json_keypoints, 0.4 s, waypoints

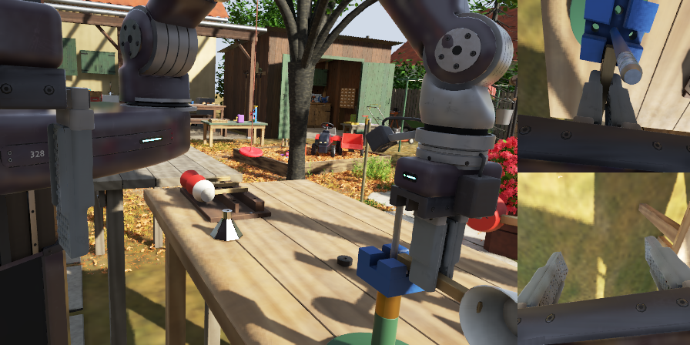R 317 -249 262, 0 0 -100, 39 92 0, 94. L 525 81 167, -2 1 -100, 64 77 -1, 11. Base. Camera 536 -349 349, -45 87 -21, 89 46 5
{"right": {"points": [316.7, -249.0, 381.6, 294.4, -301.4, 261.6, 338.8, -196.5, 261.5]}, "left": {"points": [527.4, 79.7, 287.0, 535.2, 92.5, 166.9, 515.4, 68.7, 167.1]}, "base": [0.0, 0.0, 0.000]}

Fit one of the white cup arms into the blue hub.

{"right": {"points": [317.4, -248.7, 381.5, 294.7, -301.6, 261.7, 339.2, -196.6, 261.2]}, "left": {"points": [527.9, 79.0, 277.2, 531.3, 89.0, 157.3, 518.7, 73.6, 157.3]}, "base": [0.1, 0.0, 0.000]}
